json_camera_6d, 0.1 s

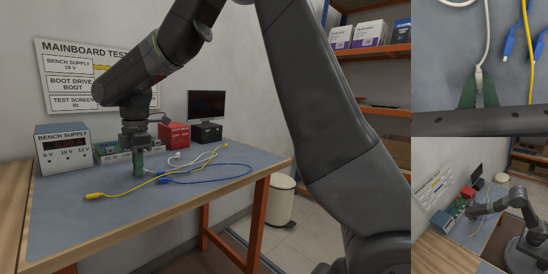R -197 98 557, -4 97 26, 58 23 -78, 10. Base. Camera 263, 3 -96 -26
{"arm": {"position": [-0.197, 0.098, 0.557], "rotation": [0.812, -0.122, 0.570, 0.582, 0.231, -0.779], "gripper": 0.010}, "base": [0.000, 0.000, 0.000]}

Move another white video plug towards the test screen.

{"arm": {"position": [-0.197, 0.098, 0.557], "rotation": [0.812, -0.122, 0.571, 0.582, 0.232, -0.779], "gripper": 0.000}, "base": [0.000, 0.000, 0.000]}
